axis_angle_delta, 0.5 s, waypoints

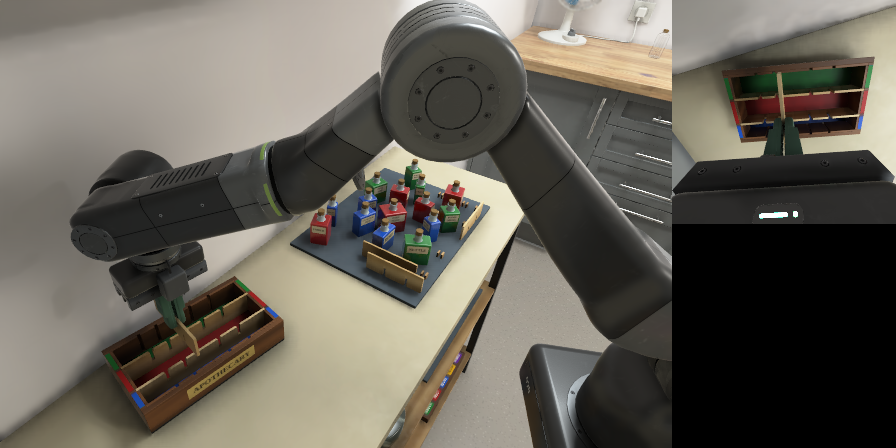R 719 -18 123, -1 0 -100, -59 -81 0, 3. Base. Camera 432 375 638, 10 -79 -61, -99 -16 4

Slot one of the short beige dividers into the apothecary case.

position: 2.5 3.3 -2.7; rotation: 0.60 -0.78 0.19 0.4; gripper: 0.0
base: 0.0 0.0 0.0
